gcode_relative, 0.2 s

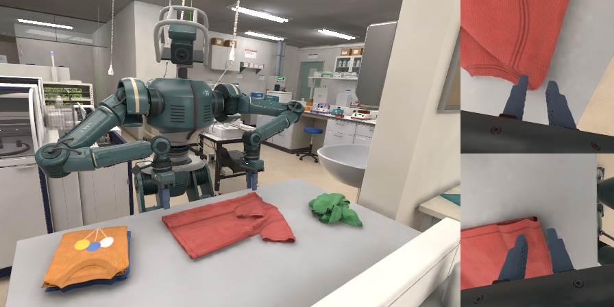R 266 -166 862, 14 2 -99, -99 1 -14, 27. L 273 220 858, 15 0 -99, -99 0 -15, 25. Base. Camera 1056 -455 1292, -79 55 -27, 56 83 6

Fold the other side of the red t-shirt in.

G4 P0
